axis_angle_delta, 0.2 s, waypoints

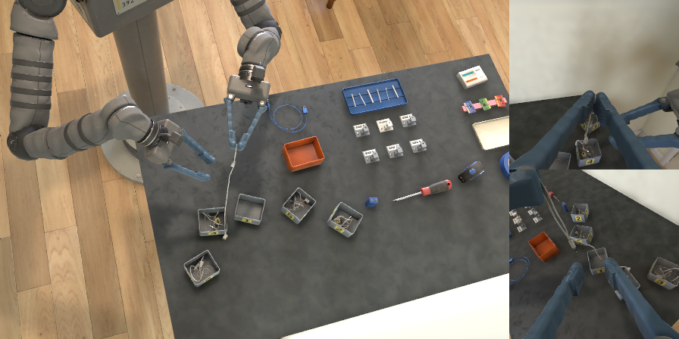R 594 -137 1063, 62 47 -63, 60 -80 0, 31. L 617 -64 1163, 66 -72 -21, -73 -68 0, 0. Camera 941 -390 2226, -22 28 -93, 60 80 10

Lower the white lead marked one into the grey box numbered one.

right position: 0.1 -0.2 0.2; rotation: -0.72 0.69 0.08 0.9
left position: 0.0 0.0 0.0
